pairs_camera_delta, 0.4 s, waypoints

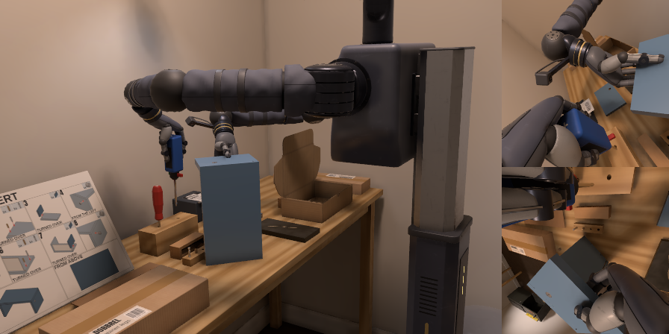R -65 -19 1392, 29 20 -93, -11 98 18, 9, tips 17 35 123, 22 60 125, 5 58 125, -13 56 121, -27 56 109. L -230 -34 1450, 4 97 24, -55 22 -81, 36, tips 14 -19 124, 24 -70 125, 7 -70 125, -10 -42 56, -22 -42 51. Base. Camera 569, -4 -97 -23

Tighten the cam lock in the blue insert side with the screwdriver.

R: position x=+1 y=+2 z=-3 rotation rx=+0.7 ry=-0.8 rz=-0.5 grip=-9 thumb thumb_x=+5 thumb_y=+38 thumb_z=-21 index index_x=-1 index_y=-16 index_z=-6 middle middle_x=-1 middle_y=-12 middle_z=-7 ring ring_x=+1 ring_y=-5 ring_z=-2 little little_x=+0 little_y=+0 little_z=+0 | L: position x=+7 y=-41 z=-110 rotation rx=+3.2 ry=+4.1 rz=-3.6 grip=-15 thumb thumb_x=+4 thumb_y=-39 thumb_z=-14 index index_x=-3 index_y=+20 index_z=-6 middle middle_x=-1 middle_y=+19 middle_z=-8 ring ring_x=+0 ring_y=+0 ring_z=+0 little little_x=+0 little_y=+0 little_z=+0 | base forward=+0 left=+0 turn_left=+0.0
